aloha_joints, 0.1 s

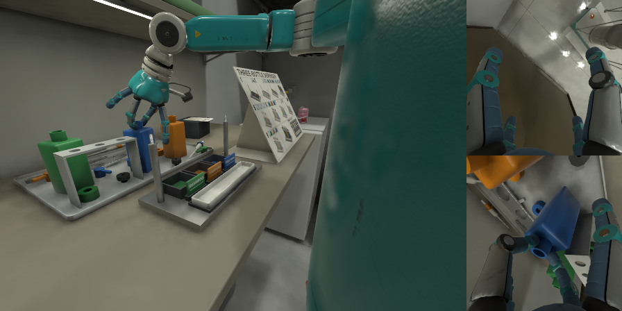R joints 63 77 -59 101 -100 59 112, 558 -359 129, 49 16 -86, -32 95 -1, 17, tips 0 -19 122, 79 0 120, 0 12 123, -80 0 120. L joints 85 96 -58 114 -66 103 -48, 358 397 277, 0 0 -100, 0 -100 0, 126, tips 0 73 123, 73 0 123, 0 -73 123, -73 0 123. Torso joints 474. Base. Head -60 20. Camera 124 -80 218, 47 -81 -35, -86 -51 0
[1.482, 1.670, -1.015, 1.984, -1.153, 1.802, -0.842, 1.00, 0.000, 0.073, 0.123, 0.073, 0.000, 0.123, 0.000, -0.073, 0.123, -0.073, 0.000, 0.123, 1.100, 1.350, -1.035, 1.768, -1.748, 1.027, 1.958, 0.13, 0.000, -0.019, 0.122, 0.079, 0.000, 0.120, 0.000, 0.012, 0.123, -0.080, 0.000, 0.120, 0.474, 0.000, 0.000, 0.000, -1.039, 0.357]

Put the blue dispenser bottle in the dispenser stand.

[1.482, 1.671, -1.015, 1.984, -1.153, 1.802, -0.842, 1.00, 0.000, 0.073, 0.123, 0.073, 0.000, 0.123, 0.000, -0.073, 0.123, -0.073, 0.000, 0.123, 1.102, 1.352, -1.034, 1.768, -1.745, 1.029, 1.956, 0.02, 0.000, -0.002, 0.113, 0.075, 0.000, 0.122, 0.000, -0.012, 0.107, -0.078, 0.000, 0.121, 0.474, 0.000, 0.000, 0.000, -1.039, 0.357]
